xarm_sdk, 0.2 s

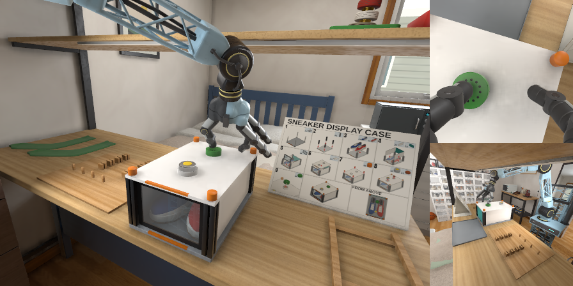R 670 -399 201, 41 7 -91, 11 -99 -3, 70, tips 0 -49 175, 30 125 157, 0 45 178, -30 125 157. Base. Camera 23 -538 421, 91 26 -31, 29 -96 6
arm.set_servo_cartesian([669.6, -399.4, 201.3, -178.3, -24.8, 5.3])
arm.set_gripper_position(390)
arm.move_thumb(0.0, -48.6, 175.0)
arm.move_index(30.3, 124.6, 156.8)
arm.move_middle(0.0, 44.6, 178.1)
arm.move_ring(-30.3, 124.7, 156.9)
base.move(0.0, 0.0, 0.0)

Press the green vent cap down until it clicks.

arm.set_servo_cartesian([672.3, -401.0, 178.1, -180.9, -24.0, 6.3])
arm.set_gripper_position(299)
arm.move_thumb(0.0, -36.6, 176.0)
arm.move_index(30.3, 125.2, 156.2)
arm.move_middle(0.0, 44.9, 178.1)
arm.move_ring(-30.3, 125.1, 157.2)
base.move(0.1, 0.0, 0.0)
